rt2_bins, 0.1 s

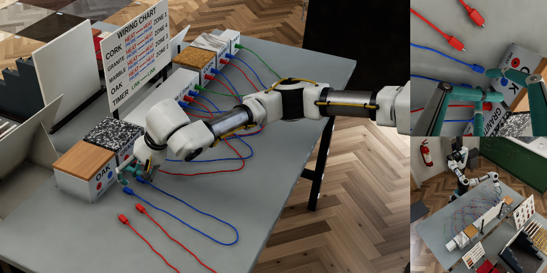R 747 -39 63, 44 -11 -89, 87 -21 45, 38, tips 0 37 173, 17 10 200, -17 10 200. Base. Camera 246 740 936, 28 -73 -62, -93 -36 0

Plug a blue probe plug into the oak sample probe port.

0 128 128 119 128 128 128 199 128 128 128 128 128 128 128 128 128 128 128 128
